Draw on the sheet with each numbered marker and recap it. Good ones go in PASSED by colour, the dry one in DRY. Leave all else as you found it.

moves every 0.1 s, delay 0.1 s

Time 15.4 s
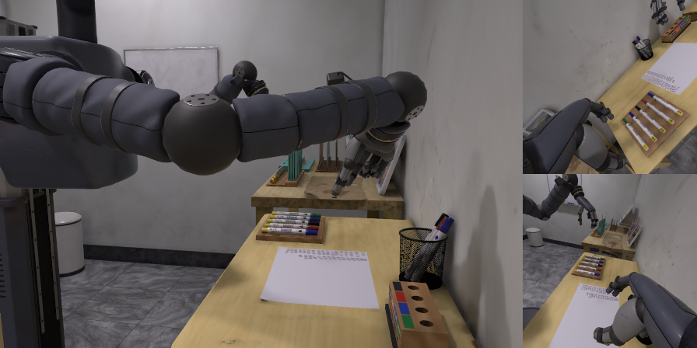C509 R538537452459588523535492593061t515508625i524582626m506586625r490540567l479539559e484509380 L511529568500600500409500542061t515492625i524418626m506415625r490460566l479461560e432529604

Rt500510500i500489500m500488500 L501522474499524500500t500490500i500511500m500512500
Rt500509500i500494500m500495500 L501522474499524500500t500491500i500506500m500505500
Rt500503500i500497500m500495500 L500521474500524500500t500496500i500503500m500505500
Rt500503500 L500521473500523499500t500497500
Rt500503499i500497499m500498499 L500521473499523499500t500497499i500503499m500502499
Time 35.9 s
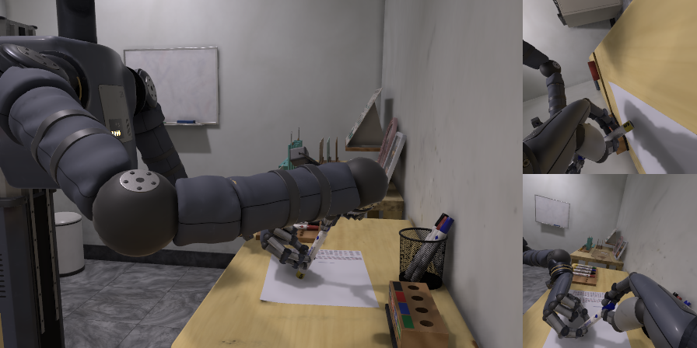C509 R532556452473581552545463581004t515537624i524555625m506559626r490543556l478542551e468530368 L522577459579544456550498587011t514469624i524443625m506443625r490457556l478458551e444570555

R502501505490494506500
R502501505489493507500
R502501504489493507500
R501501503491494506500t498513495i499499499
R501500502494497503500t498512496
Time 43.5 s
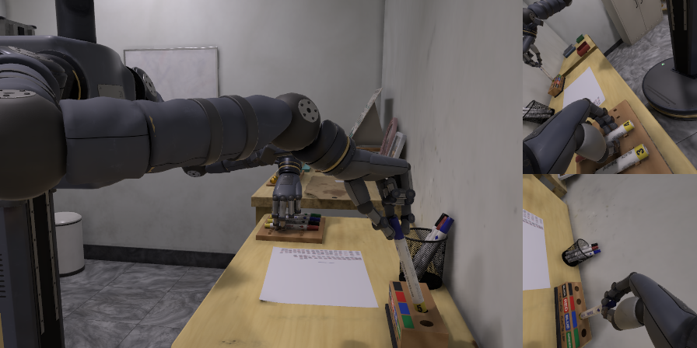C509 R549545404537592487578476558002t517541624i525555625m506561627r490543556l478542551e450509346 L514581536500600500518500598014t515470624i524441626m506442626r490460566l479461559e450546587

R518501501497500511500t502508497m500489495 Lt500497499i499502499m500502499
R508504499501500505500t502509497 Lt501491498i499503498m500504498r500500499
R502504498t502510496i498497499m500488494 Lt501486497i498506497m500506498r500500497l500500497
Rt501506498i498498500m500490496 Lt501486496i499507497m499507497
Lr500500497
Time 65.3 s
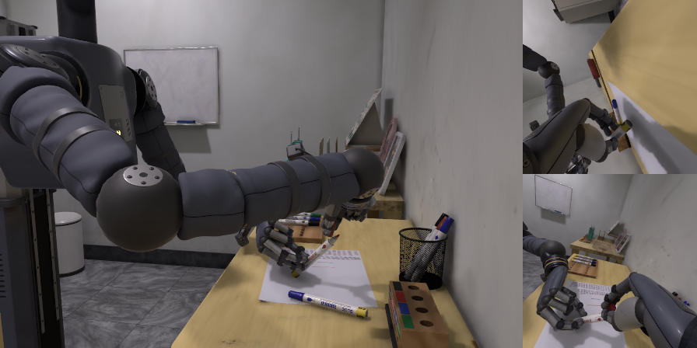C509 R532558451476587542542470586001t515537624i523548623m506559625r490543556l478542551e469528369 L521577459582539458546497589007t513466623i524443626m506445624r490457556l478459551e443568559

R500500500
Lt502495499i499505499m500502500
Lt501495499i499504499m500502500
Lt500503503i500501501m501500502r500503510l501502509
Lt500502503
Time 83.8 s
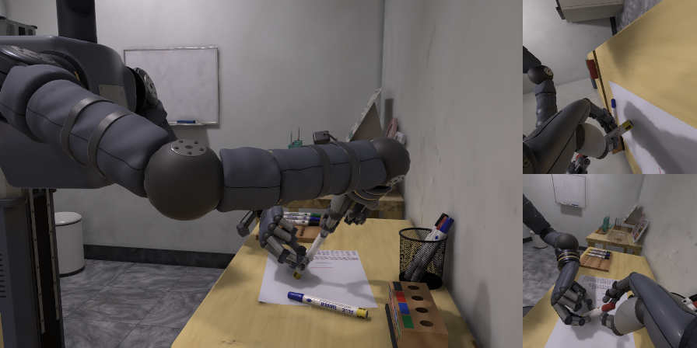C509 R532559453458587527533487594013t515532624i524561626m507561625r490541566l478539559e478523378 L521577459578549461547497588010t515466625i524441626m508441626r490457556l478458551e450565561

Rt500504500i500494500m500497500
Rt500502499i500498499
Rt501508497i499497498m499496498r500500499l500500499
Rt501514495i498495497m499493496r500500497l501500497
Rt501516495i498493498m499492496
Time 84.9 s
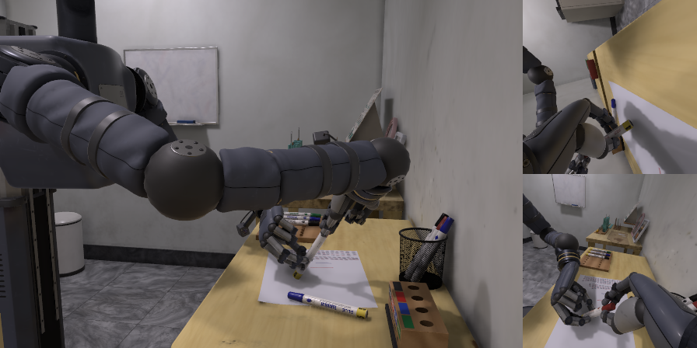C509 R532559453458587527533487594006t515535624i523555625m506558625r490540560l479540554e478523378 L521577459578549461547497588010t515466625i524441626m508441626r490457556l478458551e450565561

Rl500501498 Lt500502500i500498500m501498500
R500500500r500501498 L500500500t500503500i500497500m501497500
R500497500 L497497502t501503500i500496500m500496500
R500492500 L493493504t500507499i500492499m499492499r500502503l500501504
R500486499499501500500r499501499l500501499 L489489507t500505499m499494499r500502506l500501503
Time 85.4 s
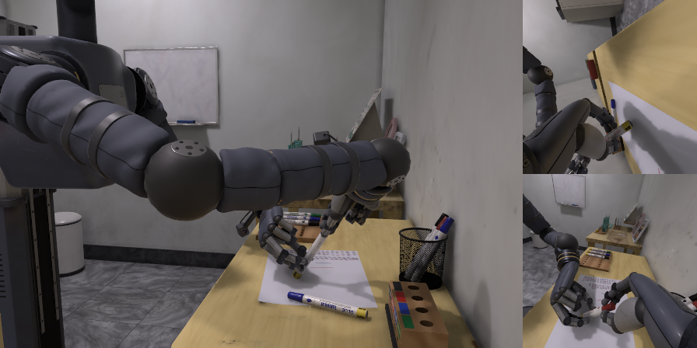C509 R532559453458587527533487594006t515535624i524555625m506558625r490542557l478541552e478523378 L521577460577550461547497588018t515470625i524438626m508437626r490457556l478458551e450565561

R500482497499502499500 L486486512501500502500i500496500r500500505l501502506
R500482492498504496500 L488485521502499505500i500499500m499499500r500500502
R501484487496507493500t500509497i499497499r500501500 L492486530503497509500r500500502l500500503
R501487481494510491500 L497488539504496513500l500500502
R501489478494512489500t500510497 L500489545505495516500r500500502
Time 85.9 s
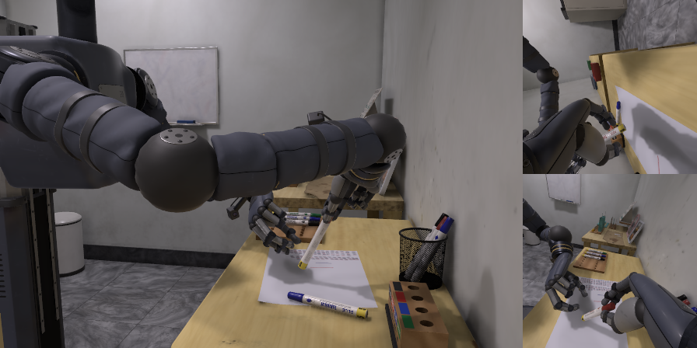C509 R533551450464590526538489592006t515535624i524555625m506558625r490542556l478542551e477519373 L515570469575556463545499589029t515475624i524431625m506431625r490459562l479461558e448562569

R502490476494513488500m500494497 L502490548505495517500t500499500r500500502e504478528
R502490476493513488500i499496499 L503490549506495517500e503477527
R502490476493513488500t500510497m500493497 L503491549506495517500r500501502l500500501
R502491477493513488500t500511496i499495498 L503492549506495518500
R501491477493513488500e479486479 L504495549506495518500
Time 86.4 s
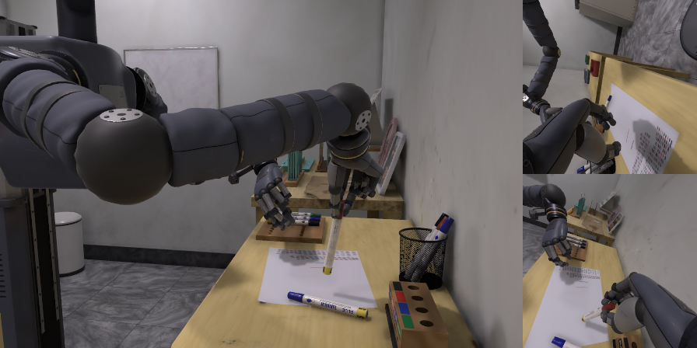C509 R535546437490598520556489582006t515535624i524555625m506558625r490543556l478542551e466513358 L515566494557579476537502593028t515474624i524431625m506431625r490459565l478461559e449550584

R501491477493513488500 L504499550506495518500
R502491477493513488500 L504503549506495517500
R502491477493513488500 L503505549506495517500
R503492477493513488500 L503506549506495517500
R505493478493512488500 L504506549506495517500
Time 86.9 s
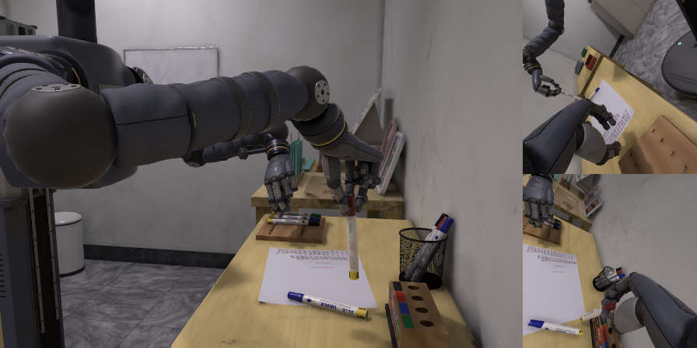C509 R537541424515599506572484568005t515536624i524555625m507558625r490543556l478542551e456507349 L515566521530595489527503596028t515474624i524431625m506431625r490460566l478461560e449538594

R510496481494510491500 L504507547506495517500
R517500485496507494500 L503507543505495516500
R524504489498504496500 L502505533504496512500
R528506492 L502503522503498507500
R523506495 L501501510
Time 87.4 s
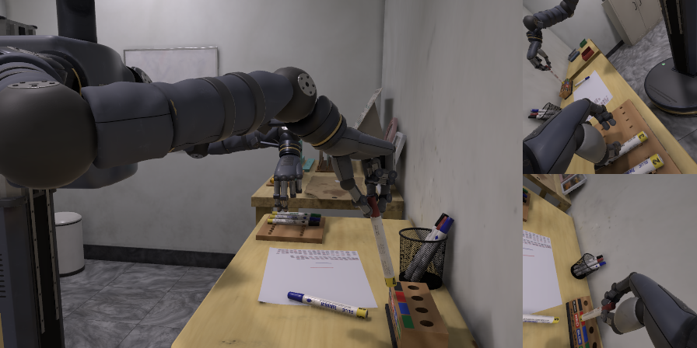C509 R545540415530595495579478557005t515536624i524555625m507558625r490543556l478542551e453507348 L516570545503600498518501598028t515474624i524431625m506431625r490460566l478461560e450532597

R515504496 L500500503501500501500
R507501498
hold
hold
R500500501
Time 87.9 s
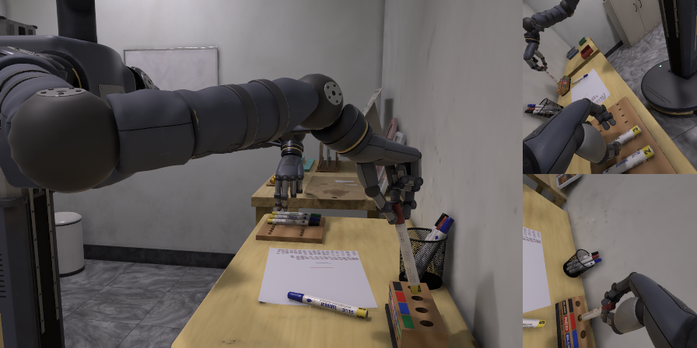C509 R552541413530595494579478557005t515536624i524555625m507558625r490543556l478542551e457508350 L516570547500600500518500598028t515474624i524431625m506431625r490460566l478461560e451532597

hold
R499502501499501497500
R499503501499501495500
R498504501500500496500
R499505500i499497499m499492496
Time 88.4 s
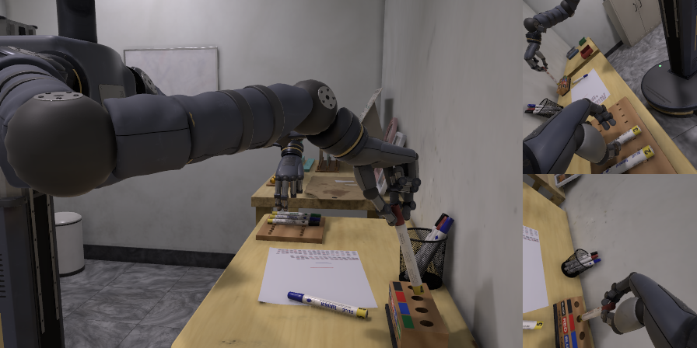C509 R552542413535594493578475557005t515536624i524555625m507558625r490543556l478542551e456509350 L516570547500600500518500598028t515474624i524431625m506431625r490460566l478461560e451532597

R500505500500500499500
R500505500
R496503501
R493502502499500501500
R499501505497501504500
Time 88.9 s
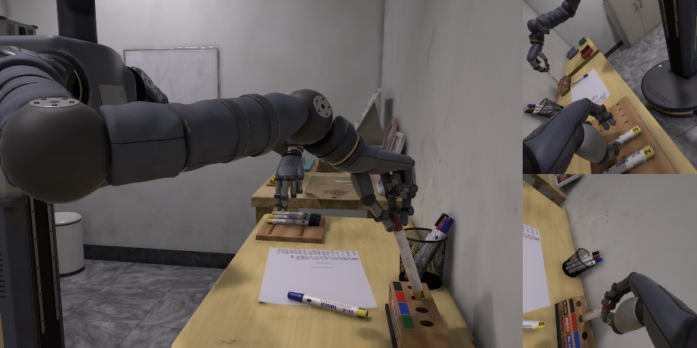C509 R551545414536593494578474557005t515536624i524555625m506557625r490543556l478542551e455511350 L516570547500600500518500598028t515474624i524431625m506431625r490460566l478461560e451532597

R509501507494501507500
R520500506493501512500e532488521
R525500503494501515500
R518502500497501511500
R507505498501500505500
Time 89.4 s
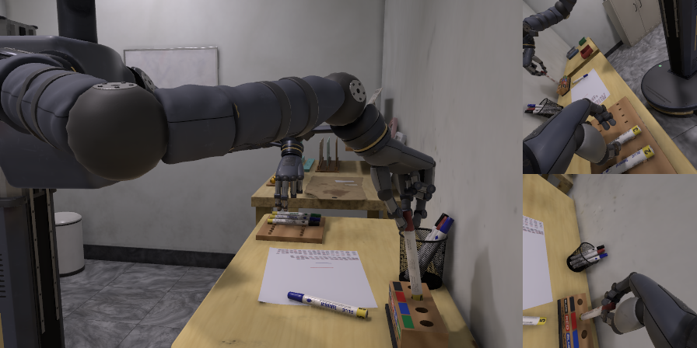C509 R558545416518597484582494557005t515536624i524555625m506557625r490543556l478542551e467507357 L516570547500600500518500598028t515474624i524431625m506431625r490460566l478461560e451532597

R501504498
hold
hold
hold
hold
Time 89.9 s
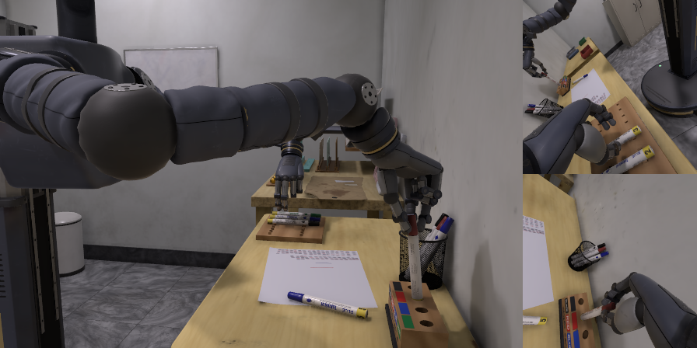C509 R558547415516598486582495557005t515536624i524555625m506557625r490543556l478542551e468507359 L516570547500600500518500598028t515474624i524431625m506431625r490460566l478461560e451532597

R503504495504501503500
R505508491509501506500
R507512490510500507500
R506512491509500506500t499508497i499497499m500494497
R504510495t500503499i500499499m500498499
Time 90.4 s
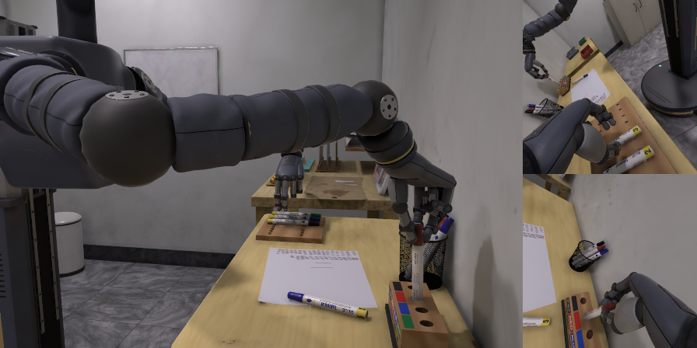C509 R560551412507600496583496556005t515536624i524555625m506557625r490543556l478542551e469509360 L516570547500600500518500598028t515474624i524431625m506431625r490460566l478461560e451532597

R501506498t500499500i500501500m500501500
R499503500t500498500i500502500m500502500
R499501500500500500500t500497500i500503500m500503500
Rt500496500i500504500m500504500
Rt500492500i500511500m500509500r500498503l500498504
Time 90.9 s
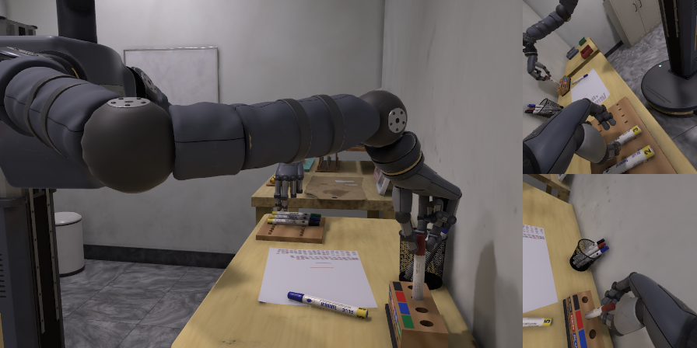C509 R561553412506600499583496556012t515532624i524558625m506561625r490543556l478542551e469511360 L516570547500600500518500598028t515474624i524431625m506431625r490460566l478461560e451532597

Rr500497504l500499503
Ri500507500r500498506l501498505
Rl501500503
R500499500l500500503
R500495500m500499500r500500502l500500502
